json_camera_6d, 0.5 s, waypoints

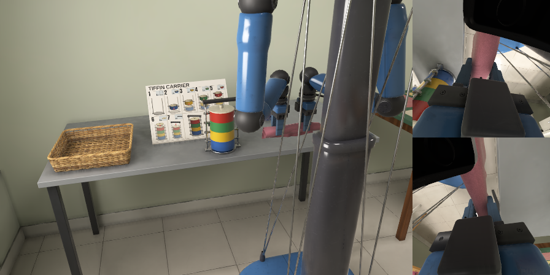R 429 -47 1439, 4 91 41, -19 -40 90, 28. L 303 -32 1416, 4 91 42, 20 41 -89, 42. Base. Camera 715, -4 -91 -42
{"right": {"position": [0.429, -0.047, 1.439], "rotation": [-0.981, 0.115, -0.155, -0.189, -0.400, 0.897], "gripper": 0.028}, "left": {"position": [0.303, -0.032, 1.416], "rotation": [0.979, -0.116, 0.165, 0.198, 0.405, -0.893], "gripper": 0.042}, "base": [0.000, 0.000, 0.000]}

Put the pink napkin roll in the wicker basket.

{"right": {"position": [0.429, -0.047, 1.438], "rotation": [-0.981, 0.115, -0.155, -0.189, -0.400, 0.897], "gripper": 0.026}, "left": {"position": [0.303, -0.032, 1.416], "rotation": [0.979, -0.116, 0.165, 0.198, 0.404, -0.893], "gripper": 0.039}, "base": [0.000, 0.022, 0.000]}
